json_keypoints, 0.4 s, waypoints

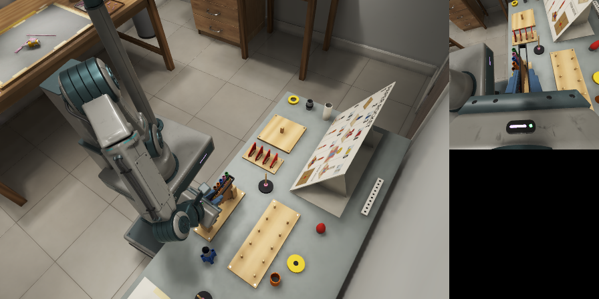R 354 -39 972, -1 74 -67, 98 -11 -14, 20. Base. Camera 657 -331 1785, -36 45 -81, 86 50 -11
{"arm": {"points": [355.6, -128.1, 1052.6, 334.2, -36.8, 975.2, 373.5, -41.0, 969.6]}, "base": [0.0, 0.0, 0.000]}

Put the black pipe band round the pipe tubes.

{"arm": {"points": [350.6, -106.6, 1041.2, 318.1, -14.2, 969.8, 349.2, -17.6, 959.0]}}
